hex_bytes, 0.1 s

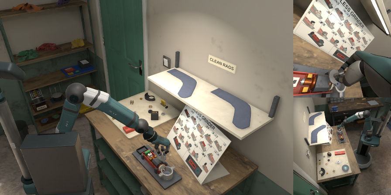R 66 1007 998, 0 100 -6, 100 1 7, 2, tips 16 34 124, 16 57 125, 6 44 63. Base. Camera 1139, -1 54 84, 100 2 0

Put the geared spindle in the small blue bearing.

72F83E83D8117FD86AFFF800800800800800800800800800800800800
